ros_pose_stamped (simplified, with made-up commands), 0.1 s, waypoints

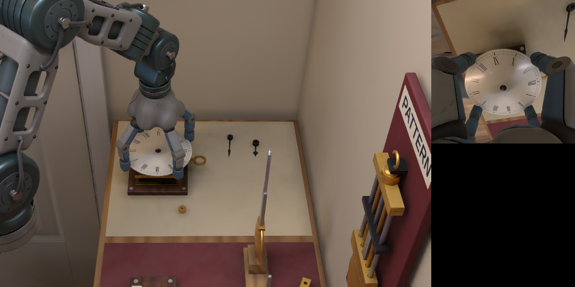R 385 301 814, 0 0 -100, 74 -68 0, 131, tips 0 -75 158, 75 0 158, 0 76 158, -75 0 158. Camera 685 -618 1768, -14 70 -70, 97 22 3
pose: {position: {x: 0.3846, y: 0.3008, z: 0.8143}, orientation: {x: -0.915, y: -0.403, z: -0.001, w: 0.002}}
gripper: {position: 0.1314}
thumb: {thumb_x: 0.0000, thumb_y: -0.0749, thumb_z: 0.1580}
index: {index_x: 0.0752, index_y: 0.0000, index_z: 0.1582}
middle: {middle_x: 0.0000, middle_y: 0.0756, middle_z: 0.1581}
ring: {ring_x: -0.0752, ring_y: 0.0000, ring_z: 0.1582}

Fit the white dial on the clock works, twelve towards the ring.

pose: {position: {x: 0.3847, y: 0.3008, z: 0.8000}, orientation: {x: -0.917, y: -0.399, z: 0.001, w: -0.001}}
gripper: {position: 0.1164}
thumb: {thumb_x: 0.0000, thumb_y: -0.0601, thumb_z: 0.1591}
index: {index_x: 0.0503, index_y: 0.0000, index_z: 0.1590}
middle: {middle_x: 0.0000, middle_y: 0.0505, middle_z: 0.1588}
ring: {ring_x: -0.0504, ring_y: 0.0000, ring_z: 0.1590}
